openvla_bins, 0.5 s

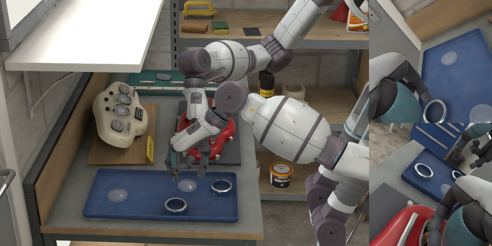R 49 58 1724, 1 88 47, -6 47 -88, 0, tips 23 48 130, 29 63 132, 9 56 79. L 10 137 1475, 2 88 47, 96 -15 24, 33, tips 21 -21 153, 22 -94 155, 8 -54 93. Base. Camera 925, -1 -88 -48

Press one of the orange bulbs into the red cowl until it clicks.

121 102 117 128 128 128 0 128 128 127 128 128 127 128 128 128 128 128 128 128 128 128 70 128 128 128 128 128 128 128 128 128 128 128 128
